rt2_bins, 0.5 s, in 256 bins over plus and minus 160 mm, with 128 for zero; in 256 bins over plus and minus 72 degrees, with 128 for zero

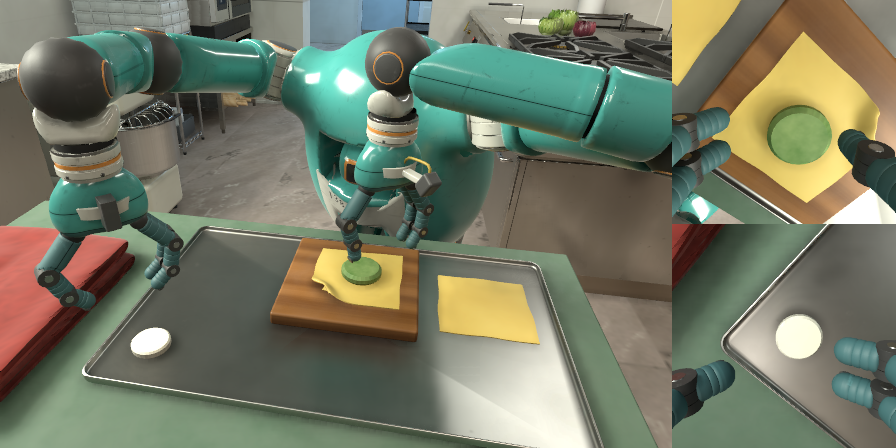R 635 -22 88, 0 1 -100, -94 34 0, 57, tips 0 -38 135, 12 37 137, -12 36 137. L 376 174 89, -1 0 -100, 89 -46 0, 68, tips 0 43 146, 12 -42 146, -12 -42 147. Camera 865 404 427, -73 -46 -50, -54 84 2

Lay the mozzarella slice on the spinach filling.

0 122 137 91 128 128 128 140 128 128 128 128 128 128 128 128 128 116 192 133 128 128 199 117 128 128 128 128 128 128 128 128 128
